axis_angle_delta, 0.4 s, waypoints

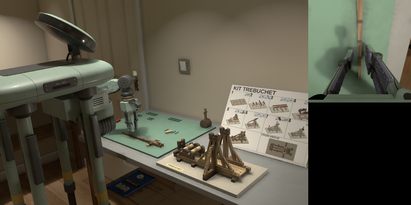R 482 86 891, 0 -11 -99, -100 0 0, 27. Base. Camera -460 -1110 1454, 65 71 -28, 71 -69 -8

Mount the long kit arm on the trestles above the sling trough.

position: 0.0 -0.1 -4.0; rotation: 0.14 -0.98 -0.17 0.5
base: 0.0 0.0 0.0
